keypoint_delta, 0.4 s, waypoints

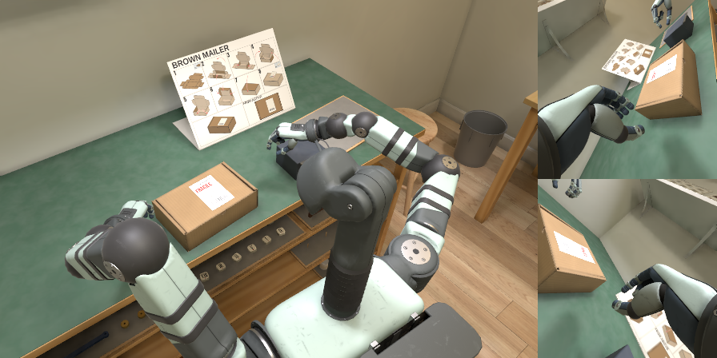R 25 808 957, -50 86 10, -85 -51 17, 9, tips 13 24 104, 13 55 105, 6 36 62, -8 34 55. L -287 809 676, 4 92 38, -11 38 -92, 31, tips 12 -17 104, 18 -61 105, 3 -61 105, -11 -61 102. Base. Camera 1753, 1 70 72, 100 -1 0

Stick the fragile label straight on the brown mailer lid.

R500500500496498501503503500t500500500i500500500m500500500r500500500 L490500489501496509497498500t500500500i499500500m500500500r500500500 B500500500
